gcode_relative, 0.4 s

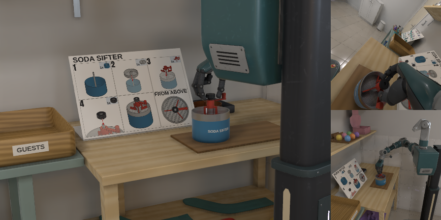R 426 -206 151, 0 0 -100, 39 92 0, 36, tips 15 22 125, 23 72 126, 6 72 125, -10 40 66, -21 39 60. Base. Camera -696 827 466, 77 -59 -23, -61 -79 -3

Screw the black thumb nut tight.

G91 G1 X-0.7 Y-0.1 Z-0.5 A0.0 B-0.1 C44.1 S35.6
